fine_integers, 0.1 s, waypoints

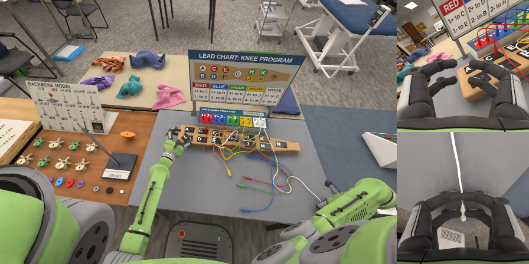R 296 -540 763, 0 0 -100, 49 -87 0, 0, tips 19 -6 129, 18 3 129, -18 10 129, -18 -10 129. L 553 141 880, 96 -19 -19, -25 -87 -43, 19, tips 18 17 130, 18 -18 131, -18 -18 131, -18 18 131. Base. Camera 103 7 1543, 57 6 -82, 11 -99 0
29573,-54004,76291,-30367,-8024,73,0,1907,-576,12912,1842,348,12904,-1842,978,12864,-1842,-987,12870,55268,14141,88039,-21806,7304,-18892,1898,1817,1738,13043,1842,-1760,13081,-1842,-1804,13085,-1842,1750,13071,0,0,0

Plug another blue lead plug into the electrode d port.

29980,-53599,75854,-30356,-8003,21,0,1871,1040,11663,1842,-2173,10809,-1842,-1535,10943,-1842,1553,10946,55273,14094,88011,-21805,7310,-18891,1900,1818,1775,13055,1842,-1806,13095,-1842,-1819,13097,-1842,1752,13078,18,-42,-1
